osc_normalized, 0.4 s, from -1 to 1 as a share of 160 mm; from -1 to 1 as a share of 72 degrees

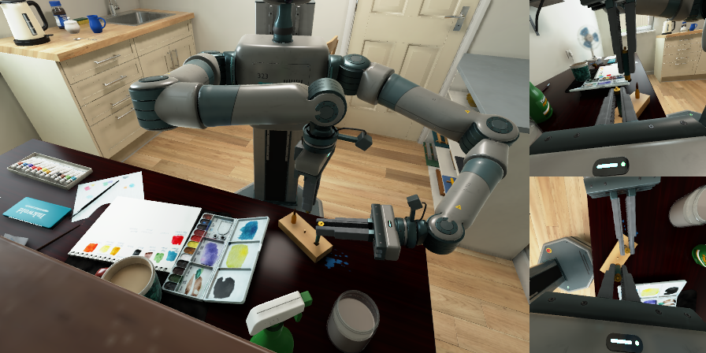R 543 91 140, 0 0 -100, 92 -40 0, 14. L 577 125 93, -14 -98 -17, -99 14 1, 13. Base. Camera 1010 14 610, -76 -5 -64, -8 100 1

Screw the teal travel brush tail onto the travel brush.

[0.014, 0.193, 0.101, 0.000, 0.000, 0.000, 0.88, -0.137, 0.162, 0.032, 0.000, 0.000, 0.000, 1.00, 0.000, 0.000, 0.000]
